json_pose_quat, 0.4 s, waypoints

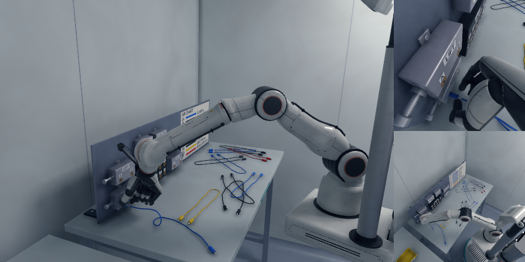R 686 466 899, 35 42 -84, 31 -90 -31, 12, tips 24 43 154, 25 90 157, 9 63 96, -14 59 86, -31 57 77. Base. Camera -178 1092 1471, 62 -74 -26, -77 -64 1
{"arm": {"position": [0.686, 0.466, 0.899], "rotation": [0.192, -0.951, -0.123, -0.209], "gripper": 0.012, "thumb": [0.024, 0.043, 0.154], "index": [0.025, 0.090, 0.157], "middle": [0.009, 0.063, 0.096], "ring": [-0.014, 0.059, 0.086], "little": [-0.031, 0.057, 0.077]}, "base": [0.000, 0.000, 0.000]}

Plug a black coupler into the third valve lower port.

{"arm": {"position": [0.671, 0.458, 0.909], "rotation": [0.194, -0.950, -0.126, -0.210], "gripper": 0.013, "thumb": [0.025, 0.042, 0.154], "index": [0.025, 0.091, 0.157], "middle": [0.008, 0.062, 0.103], "ring": [-0.014, 0.057, 0.093], "little": [-0.030, 0.056, 0.084]}}
